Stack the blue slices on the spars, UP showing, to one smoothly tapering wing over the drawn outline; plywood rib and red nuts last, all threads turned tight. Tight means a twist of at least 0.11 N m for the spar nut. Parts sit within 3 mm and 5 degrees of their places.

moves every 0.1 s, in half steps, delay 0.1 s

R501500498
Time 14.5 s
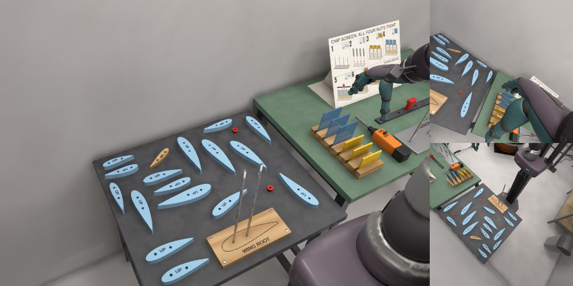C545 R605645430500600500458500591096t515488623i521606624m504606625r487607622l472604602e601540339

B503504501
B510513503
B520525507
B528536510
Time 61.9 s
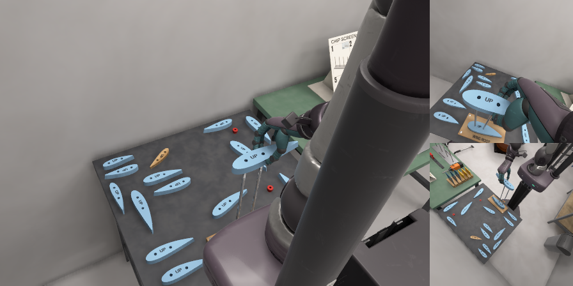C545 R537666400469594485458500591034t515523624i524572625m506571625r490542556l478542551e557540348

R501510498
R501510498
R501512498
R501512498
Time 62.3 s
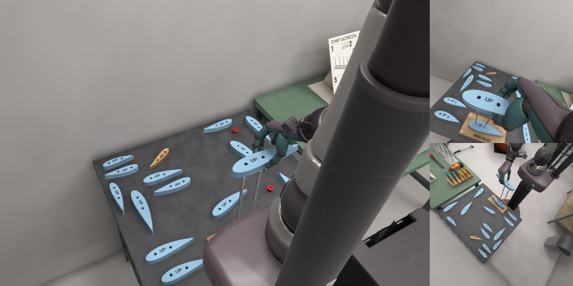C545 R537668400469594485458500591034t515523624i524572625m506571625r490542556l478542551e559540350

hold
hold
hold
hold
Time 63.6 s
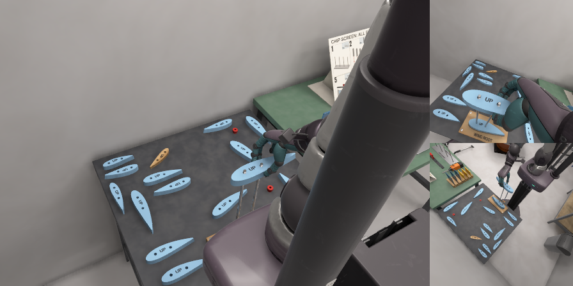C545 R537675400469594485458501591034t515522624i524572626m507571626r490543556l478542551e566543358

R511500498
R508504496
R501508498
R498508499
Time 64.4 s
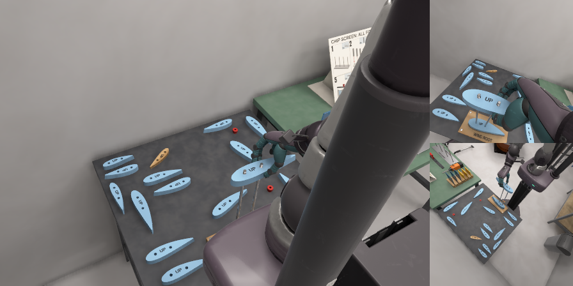C545 R538676400469594485458500591034t516523624i524572626m507572626r490543556l478542551e568544360

R500546500
R500580500
R502608501
R500624500
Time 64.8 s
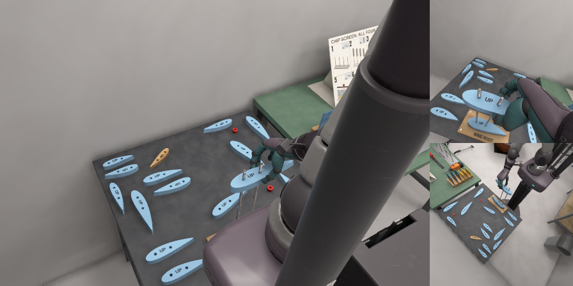C545 R537689400469594485458500591034t515522624i524572626m506571626r490543556l478542551e578553373

R501632498
R501634498
R501634498
R501634498
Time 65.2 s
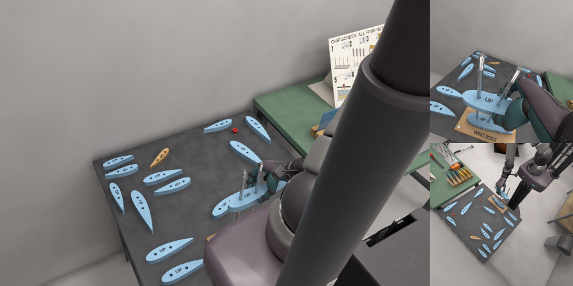C545 R537709400469594485457501591034t515522624i523571626m506571625r490543556l478542551e589577395

R501632498
R501632498
R501632498500500500500
R499618497
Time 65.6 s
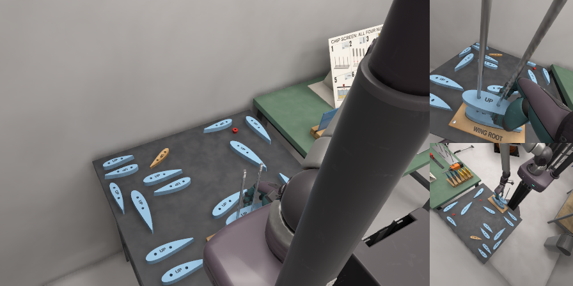C545 R538732400469594485457501590034t515522624i524571626m506571625r490543556l478542551e592603407

R499592497
R499560496
R501536496
R501520498
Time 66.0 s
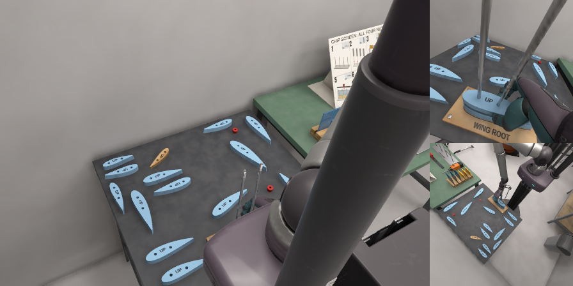C545 R537745400469594485457501590034t515522624i523572626m506571625r490543556l478542551e593617409

hold
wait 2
Rt501517496i499491498m500492497
R501498498t500506499i500497499m500497499
Rt500499500i500501500m500501500
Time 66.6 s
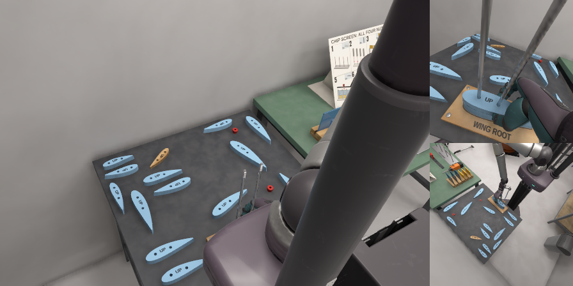C545 R538746400469594485457501590035t515522624i524572626m507571625r490543556l478542551e593618410

Rt500497500i500503500m500503500
Rt500496500i500505500m500505500
R499498497t500491500i500510500m500510500r500499502l500498503
Ri500507500m500508500r500498506l500499503
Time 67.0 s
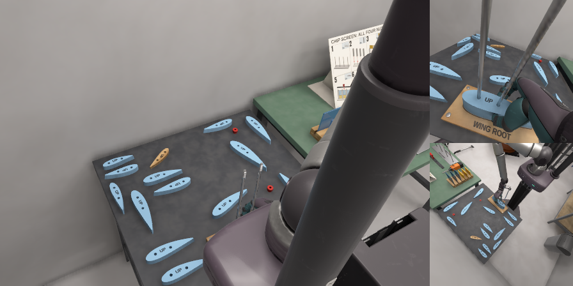C545 R538746400469594485457501590046t515517624i524578626m507577626r490543557l478542551e593618409

Rt500495500m500504500r500499504l501498506
Rt500499500r500499503l500499503
Ri500499500r500500502l501498503
R502496501l501499503
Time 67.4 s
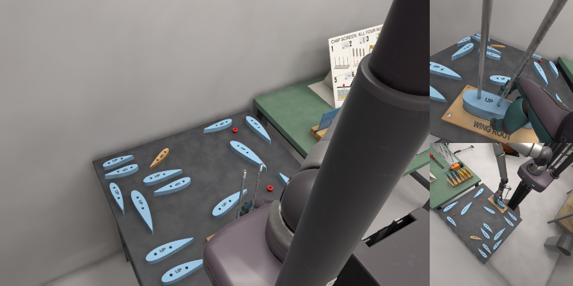C545 R537745400469594485457501590055t515512624i524582626m507582626r490541561l478540556e592618410

R516472510r500500502
R533446526502500501500r500500502
R547420554r500500502l500500501
R553412581500502500500r500500502
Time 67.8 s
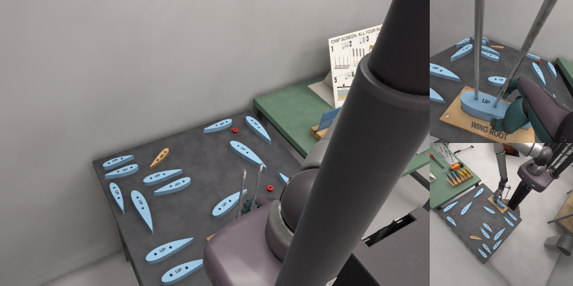C545 R542738404469594485457500591054t515512624i524581626m507581626r490541564l479539559e594609407

R545426610500512500500
R534448630500528500500r500499501
R515478636500546500500
R504500639500562500500
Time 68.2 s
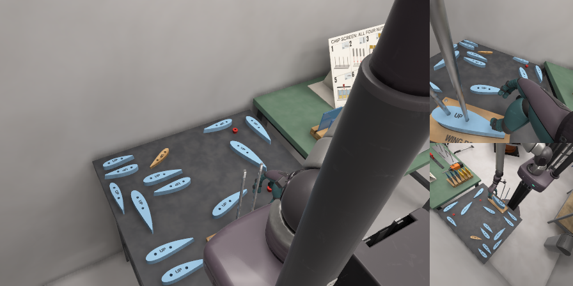C545 R548729421468594488466500594054t515512624i524581626m507581626r490540566l479539559e592595404

R493520635500570500500
R488534631500574500500
R484546628501574498500
R486554624501574498500
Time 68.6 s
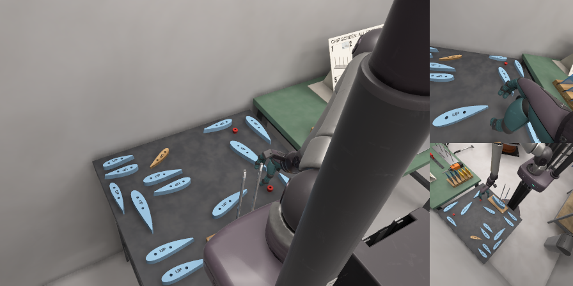C545 R547732445465594501505501600054t515512624i524581626m507581626r490540566l479539559e580600412

R486560622501574496500
R490564619501576496500
R490566617501576496500
R489564614501572498500
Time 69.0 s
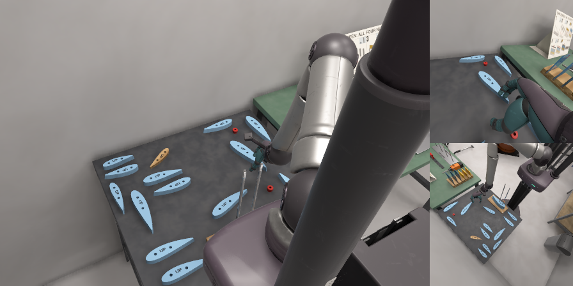C545 R545742467469594515546501589054t515512624i524581626m507581626r490540566l479539559e559610421

R488556604501560498500
R488546591501546498500
R490534573501530498500
R492526556501516498500
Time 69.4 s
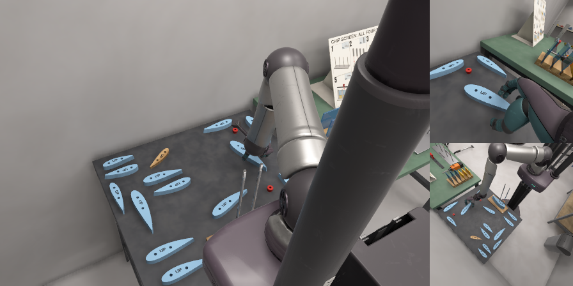C545 R544751485475594524573501569054t515512624i524581626m507581626r490540566l479539559e539622422

R495514532
R499506515
hold
hold
